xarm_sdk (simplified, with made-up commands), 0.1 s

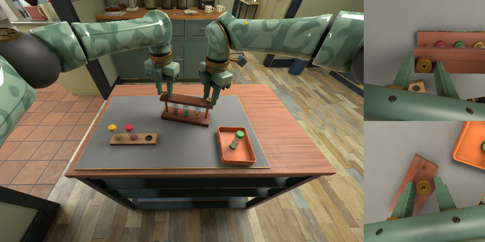R 608 -66 916, 0 0 -100, -84 -54 0, 33. L 635 107 915, 0 0 -100, -36 -93 0, 34. Camera 207 6 1233, 66 5 -75, 8 -100 0
right.set_servo_cartesian([607.5, -66.0, 916.5, -179.9, -0.2, -57.6])
right.set_gripper_position(257)
left.set_servo_cartesian([634.7, 107.5, 915.4, -180.0, 0.3, -21.3])
left.set_gripper_position(264)

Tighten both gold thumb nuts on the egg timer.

right.set_servo_cartesian([607.8, -66.0, 916.1, -179.9, -0.2, -29.1])
left.set_servo_cartesian([635.2, 107.5, 915.5, -179.9, 0.3, 7.1])
